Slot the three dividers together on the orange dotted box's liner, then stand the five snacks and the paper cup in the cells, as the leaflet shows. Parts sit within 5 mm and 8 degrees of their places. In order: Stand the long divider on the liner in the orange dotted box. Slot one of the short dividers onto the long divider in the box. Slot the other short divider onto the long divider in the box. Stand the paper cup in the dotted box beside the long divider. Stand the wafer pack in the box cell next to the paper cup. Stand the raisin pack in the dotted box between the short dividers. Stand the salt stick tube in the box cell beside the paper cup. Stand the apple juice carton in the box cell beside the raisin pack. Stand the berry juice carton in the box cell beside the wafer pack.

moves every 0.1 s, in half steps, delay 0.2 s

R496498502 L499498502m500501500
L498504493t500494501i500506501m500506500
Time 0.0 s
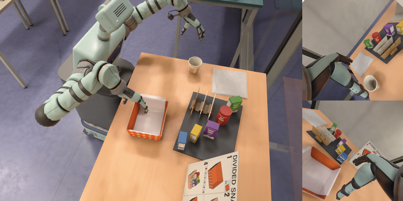C554 R476687376500600500592500460080t513490603i518589604m503590605e393677362 L545679475500600500408500540081t513510603i518411604m503410605e525665553

R497496503 L500516479t500489501i500511501m500512500
L503534457t500488501i500513501m500512500
L504548437t500488500i500511500m500512500
L505558425t500489500i500511500m500512500
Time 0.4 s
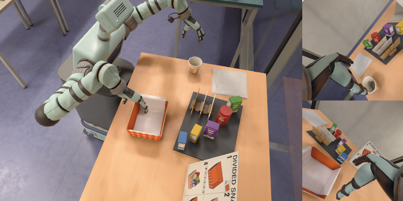C554 R476687376500600500592500460080t513490603i518589604m503590605e393677362 L545681471500600500408500539070t513502605i518420606m503419605e526666551

L503562420t500488500i500510500m500512500
L503562420498498499500t500488500i500511500m500512500
L504564419t500489500i500512500m500512500
L504564419t500490500i500506500m500505500
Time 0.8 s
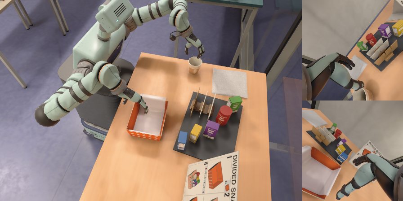C554 R477687376500600500592500460080t513490603i518589604m503590605e393677362 L547695454499600501408499539043t513489605i518433606m504434605e529671537

L504564419t500497500i500506500m500505500
L504564419t500496500i500504500m500504500
L504564419t500497499i500504499m500502499
L505560422t501486496i500509497m500504498
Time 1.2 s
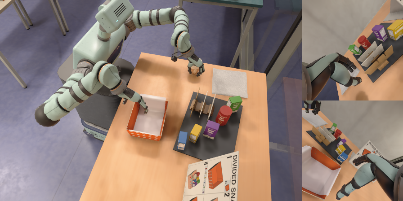C554 R476687376500600500592500460080t513490603i518589604m503590605e393677362 L548710436499600501408499539024t513479605i518443606m504443605e530679521

L505558425t500497499i500503499m500501499
L503548439498498499500t501491498i500506499m500504500
L501534459t501488496i499508498m500505499
L501516477t500501501i500498501m500499501
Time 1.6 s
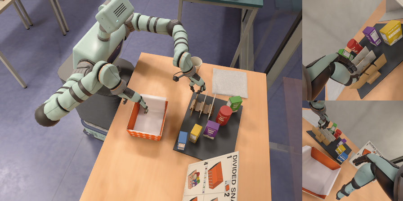C554 R476687376500600500592500460080t513490603i518589604m503590605e393677362 L550723418499600501408499538011t513471603i518449604m504446604e526688504

L501504493t499509503i500492502
hold
hold
Li500499500
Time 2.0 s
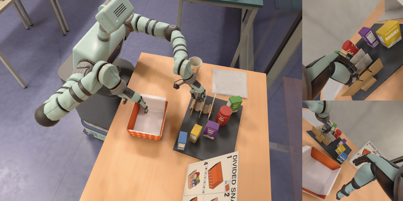C554 R476687376500600500592500460080t513490603i518589604m503590605e393677362 L550727413499600501407499538012t513472604i517448605m504446605e522691497

hold
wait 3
L498494506
L498492506
hold
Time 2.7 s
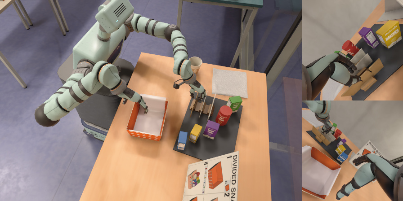C554 R476687376500600500592500460080t513490603i518589604m503590605e393677362 L550727413500600501407499538017t513476605i517446605m504446605e523691497

hold
hold
L497510503
L499522502
L500532503498500499500
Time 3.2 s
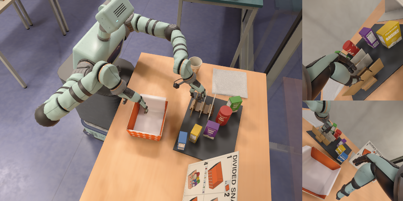C554 R476687376500600500592500460080t513490603i518589604m503590605e393677362 L550727414500600501407499538017t513476605i517446605m504446605e523691497

L500536503
L500530503
L497524503
L497512503
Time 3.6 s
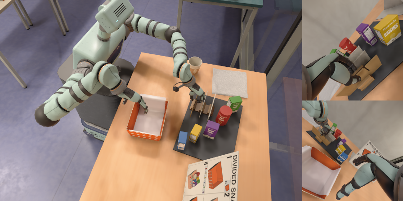C554 R476687376500600500592500460080t513490603i518589604m503590605e393677362 L550733414500600500407500538017t513476605i517446605m504446605e523695498

hold
hold
Lt500496500i500502500m500503500
Lt500494500i500505500m500505500
Lt500494500m500505500
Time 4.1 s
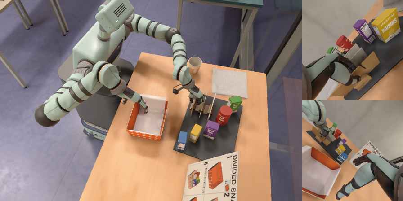C554 R476687376500600500592500460080t513490603i518589604m503590605e393677362 L550737413500600500407500538017t513476605i517446605m504446605e524697498

Lt500494500i500505500m500505500
Lt500495500i500505500m500505500
Lt500494500i500505500m500505500
Li500506500m500505500
